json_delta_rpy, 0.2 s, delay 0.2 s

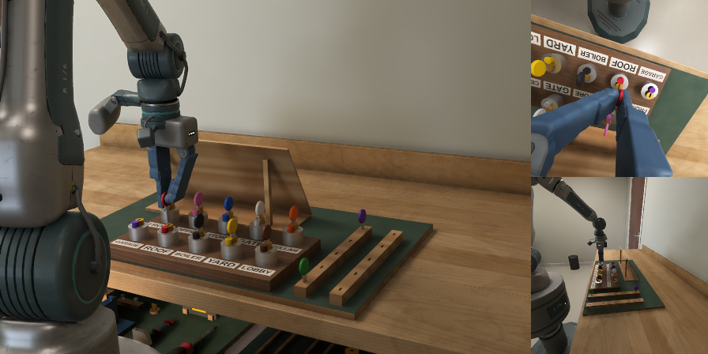R 361 260 110, 0 2 -100, -34 94 2, 4. Camera -228 -723 498, 61 74 -30, 76 -65 -5

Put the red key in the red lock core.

{"arm": {"position": {"x": -0.9, "y": -0.1, "z": -3.6}, "grip": 0.00}}
